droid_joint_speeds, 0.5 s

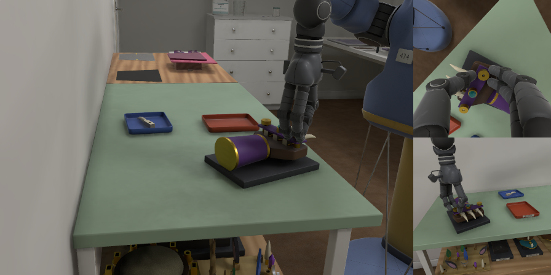R joints 114 12 -103 98 -79 22 152, 716 91 922, 0 0 -100, 92 40 -1, 24, tips 0 -24 177, 15 23 179, -15 23 179. Torso joints 511. Camera 1366 750 1225, -49 -80 -34, -86 51 3

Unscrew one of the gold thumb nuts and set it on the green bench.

[0.04, -0.01, -0.06, 0.01, 0.06, 0.03, 0.00, 0.91, 0.000, 0.011, 0.000, 0.000, -0.012, 0.000, 0.000, -0.011, 0.000, 0.000]
